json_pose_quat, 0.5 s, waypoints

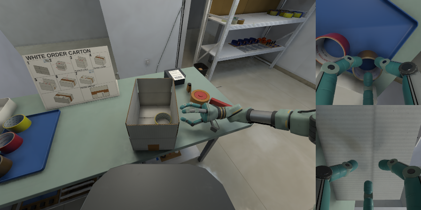R 486 -121 103, 1 100 0, 50 -1 87, 44, tips 0 -30 147, 26 15 146, -26 15 147. L 301 607 108, -1 -1 -100, -22 -98 1, 28, tips 0 22 147, 19 -10 147, -19 -12 147. Base. Head 0 46. Camera 105 2 550, 69 0 -72, 0 -100 0
{"right": {"position": [0.486, -0.121, 0.103], "rotation": [0.179, -0.186, -0.682, -0.684], "gripper": 0.044, "thumb": [0.000, -0.030, 0.147], "index": [0.026, 0.015, 0.146], "middle": [-0.026, 0.015, 0.147]}, "left": {"position": [0.301, 0.607, 0.108], "rotation": [0.005, 0.994, -0.110, -0.004], "gripper": 0.028, "thumb": [0.000, 0.022, 0.147], "index": [0.019, -0.010, 0.147], "middle": [-0.019, -0.012, 0.147]}, "base": [0.000, 0.000, 0.000], "head": [-0.001, 0.800]}

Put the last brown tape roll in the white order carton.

{"right": {"rotation": [0.179, -0.185, -0.682, -0.685]}, "left": {"position": [0.299, 0.611, 0.101], "rotation": [0.001, 0.992, -0.126, -0.002], "gripper": 0.027, "thumb": [0.000, 0.021, 0.146], "index": [0.019, -0.011, 0.147], "middle": [-0.018, -0.012, 0.147]}, "head": [0.002, 0.800]}
